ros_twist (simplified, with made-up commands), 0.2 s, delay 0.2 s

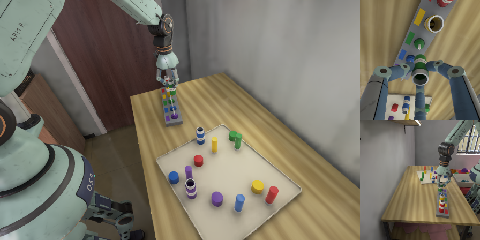R 469 332 135, 2 -1 -100, 98 -18 2, 25, tips 0 -20 146, 18 10 146, -18 11 146. Base. Camera 328 -394 551, 16 74 -66, 95 -30 -11

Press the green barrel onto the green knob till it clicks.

twist: {linear: {x: -0.011, y: 0.020, z: -0.001}, angular: {x: 0.00, y: 0.00, z: 0.00}}
gripper: {position: 0.010}
thumb: {thumb_x: 0.000, thumb_y: 0.000, thumb_z: 0.000}
index: {index_x: 0.000, index_y: 0.000, index_z: 0.000}
middle: {middle_x: 0.000, middle_y: 0.000, middle_z: 0.000}
cmd_vel: {linear: {x: 0.000, y: 0.000}, angular: {z: 0.00}}
